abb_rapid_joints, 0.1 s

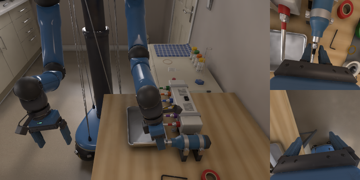R joints 3 34 87 9 -108 -166, 653 -212 955, 21 13 -97, -21 -96 -18, 94. L joints -9 51 50 -15 -94 -94, 731 172 934, 16 24 -96, 97 -20 11, 27. Torso joints 660. Camera 1108 -26 1520, -76 19 -62, 23 97 1
T_ROB_R: MoveAbsJ [2.8,33.8,86.6,8.5,-108.1,-166.1], vmax, fine, tool0;
T_ROB_R: g_MoveTo 94.0;
T_ROB_L: MoveAbsJ [-8.8,50.8,50.4,-14.9,-94.0,-93.6], vmax, fine, tool0;
T_ROB_L: g_MoveTo 26.6;
Set_torso [659.9];

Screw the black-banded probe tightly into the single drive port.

T_ROB_L: MoveAbsJ [-8.7,43.0,63.9,-14.6,-90.8,-92.9], vmax, fine, tool0;
